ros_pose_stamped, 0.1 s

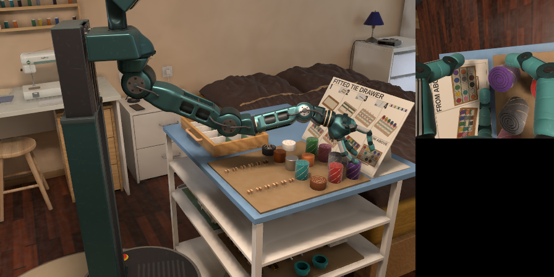R 822 -178 109, 57 -26 -78, -71 32 -63, 67, tips 0 -41 152, 36 21 152, -37 21 152. Base. Camera 134 -1371 724, 12 91 -39, 99 -14 -3
pose: {position: {x: 0.8224, y: -0.1777, z: 0.1087}, orientation: {x: -0.510, y: 0.793, z: -0.282, w: 0.179}}
gripper: {position: 0.0669}
thumb: {thumb_x: 0.0000, thumb_y: -0.0414, thumb_z: 0.1525}
index: {index_x: 0.0361, index_y: 0.0208, index_z: 0.1523}
middle: {middle_x: -0.0366, middle_y: 0.0211, middle_z: 0.1523}
base: {forward: 0.0000, left: 0.0000, turn_left: 0.000}

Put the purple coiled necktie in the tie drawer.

pose: {position: {x: 0.8221, y: -0.1696, z: 0.1019}, orientation: {x: -0.514, y: 0.790, z: -0.281, w: 0.181}}
gripper: {position: 0.0672}
thumb: {thumb_x: 0.0000, thumb_y: -0.0420, thumb_z: 0.1519}
index: {index_x: 0.0366, index_y: 0.0211, index_z: 0.1521}
middle: {middle_x: -0.0372, middle_y: 0.0214, middle_z: 0.1529}
